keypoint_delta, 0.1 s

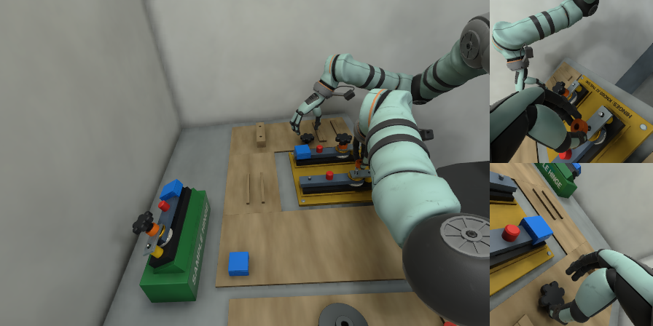R 151 448 741, 0 100 1, -98 0 -19, 49, tips 12 8 104, 20 70 105, 5 70 105. L 235 405 499, 1 100 -1, -7 -1 -100, 17, tips 12 -24 104, 21 -52 105, 6 -54 105. Base. Camera 501, -7 60 79, 99 11 0

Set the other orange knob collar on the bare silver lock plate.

R500501499505500502496500501t499500500i500500500m500501499 L499508512499501517495500487t502486496i499507498m500505498 B500500500
